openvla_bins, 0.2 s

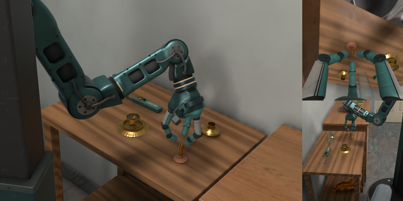R 87 99 1254, -7 81 58, -63 -49 61, 29, tips 0 -23 152, 19 11 152, -19 11 152. Base. Camera 812, 5 -86 -52

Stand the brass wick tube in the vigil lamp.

128 130 129 116 120 120 49 128 128 128 128 128 128 128 128 128 128 128 128
